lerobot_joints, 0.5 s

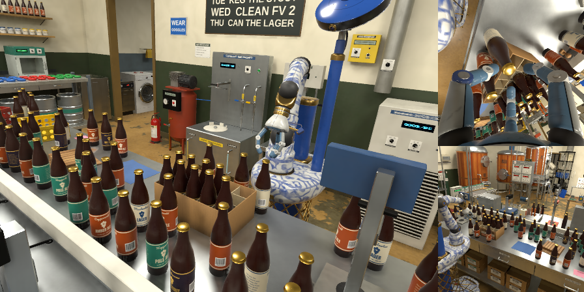R joints -8 -30 9 139 -4 48 18, 333 66 255, 41 0 -91, 91 1 41, 49, tips 0 -32 147, 28 16 146, -28 17 146. Torso joints 585. Base. Camera 1250 480 632, -77 -54 -34, -59 80 5
{"j1.pos": -8.1, "j2.pos": -30.2, "j3.pos": 8.8, "j4.pos": 138.9, "j5.pos": -3.6, "j6.pos": 47.6, "j7.pos": 18.1, "grip.pos": 35, "thumb_x.pos": 0.0, "thumb_y.pos": -32.2, "thumb_z.pos": 146.7, "index_x.pos": 28.4, "index_y.pos": 16.5, "index_z.pos": 146.5, "middle_x.pos": -28.5, "middle_y.pos": 16.7, "middle_z.pos": 146.4, "t1.pos": 585.2, "forward.pos": 0.0, "left.pos": 0.0, "turn_left.pos": 0.0}

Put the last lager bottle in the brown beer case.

{"j1.pos": -7.2, "j2.pos": -26.6, "j3.pos": 10.3, "j4.pos": 144.6, "j5.pos": -4.3, "j6.pos": 37.9, "j7.pos": 19.7, "grip.pos": 23, "thumb_x.pos": 0.0, "thumb_y.pos": -22.6, "thumb_z.pos": 146.7, "index_x.pos": 21.1, "index_y.pos": 11.8, "index_z.pos": 146.5, "middle_x.pos": -21.2, "middle_y.pos": 12.8, "middle_z.pos": 146.4, "t1.pos": 585.2, "forward.pos": 0.0, "left.pos": 0.1, "turn_left.pos": 0.0}
